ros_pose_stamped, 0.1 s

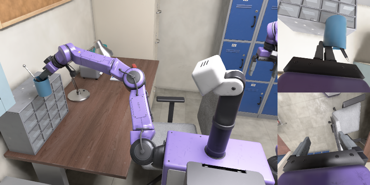R 519 -246 1182, 0 0 -100, 0 100 0, 94. L 341 807 1151, 1 76 -65, -100 2 1, 10. Camera -494 156 1670, 82 16 -55, 20 -98 0
right_pose: {position: {x: 0.5187, y: -0.2459, z: 1.1824}, orientation: {x: 0.000, y: -1.000, z: -0.001, w: 0.000}}
right_gripper: {position: 0.0940}
left_pose: {position: {x: 0.3414, y: 0.8074, z: 1.1506}, orientation: {x: -0.635, y: 0.650, z: 0.294, w: 0.297}}
left_gripper: {position: 0.0102}

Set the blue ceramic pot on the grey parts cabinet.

right_pose: {position: {x: 0.5184, y: -0.2458, z: 1.1827}, orientation: {x: 0.000, y: -1.000, z: -0.001, w: 0.000}}
left_pose: {position: {x: 0.3110, y: 0.8703, z: 1.1593}, orientation: {x: -0.577, y: 0.701, z: 0.265, w: 0.325}}
left_gripper: {position: 0.0005}
